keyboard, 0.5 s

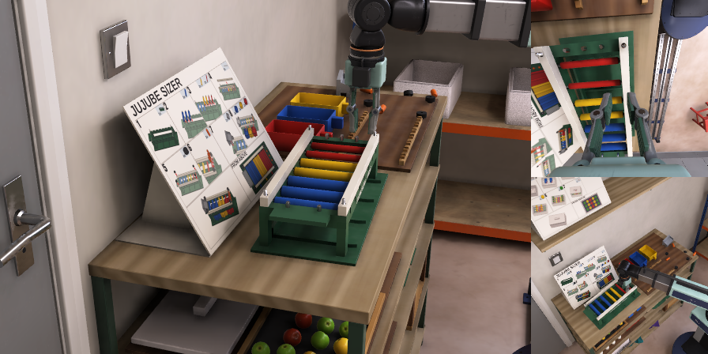R 189 522 1429, 0 100 0, 94 0 -33, 25. Base. Camera 1526, 0 41 91, 100 1 0

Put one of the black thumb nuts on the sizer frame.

B -138 -7 -6.1
